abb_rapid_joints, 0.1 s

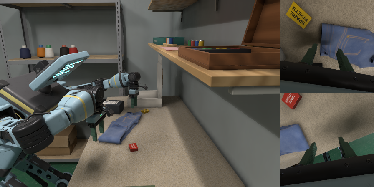R joints 141 37 -85 110 -73 93 -95, 473 -127 114, 1 10 -100, -19 -98 -10, 60. L joints 125 55 -70 79 91 -107 13, 581 403 79, -2 -9 -100, -20 -98 9, 54. Torso joints 255. Base. Camera 756 -986 561, -9 96 -27, 100 9 -1
T_ROB_R: MoveAbsJ [141.0,37.4,-85.1,109.9,-73.0,93.4,-94.8], vmax, fine, tool0;
T_ROB_R: g_MoveTo 60.2;
T_ROB_L: MoveAbsJ [124.6,55.2,-70.3,79.2,90.8,-106.6,13.4], vmax, fine, tool0;
T_ROB_L: g_MoveTo 53.6;
Set_torso [254.6];
Set_base [0.0,0.0,0.0];

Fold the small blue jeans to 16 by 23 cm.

T_ROB_R: MoveAbsJ [141.0,37.3,-85.1,109.9,-73.0,93.4,-94.8], vmax, fine, tool0;
T_ROB_L: MoveAbsJ [123.6,55.4,-70.3,79.7,90.5,-105.7,13.5], vmax, fine, tool0;
